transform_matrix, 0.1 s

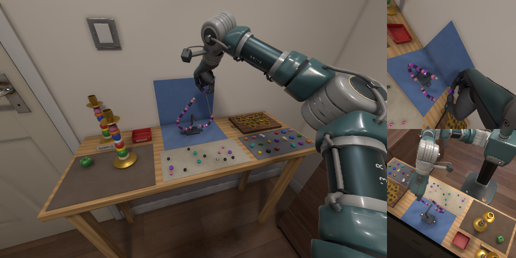R 638 -245 212, -2 -28 -96, 97 24 -9, 5, tips 18 33 106, 19 60 108, 6 45 64, -10 42 57, -21 41 52. Base. Head -18 33. Camera 138 -31 402, 79 -25 -55, -30 -95 0
matrix: -0.251 0.968 -0.018 0.638 0.931 0.236 -0.279 -0.245 -0.266 -0.087 -0.960 0.212; gripper: 0.005; thumb: 0.018 0.033 0.106; index: 0.019 0.060 0.108; middle: 0.006 0.045 0.064; ring: -0.010 0.042 0.057; little: -0.021 0.041 0.052
base: 0.000 0.000 0.000
head: -0.308 0.583

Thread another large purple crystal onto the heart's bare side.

matrix: -0.251 0.968 -0.018 0.638 0.931 0.236 -0.279 -0.246 -0.266 -0.086 -0.960 0.207; gripper: 0.000; thumb: 0.018 0.035 0.105; index: 0.019 0.056 0.106; ring: -0.010 0.042 0.058
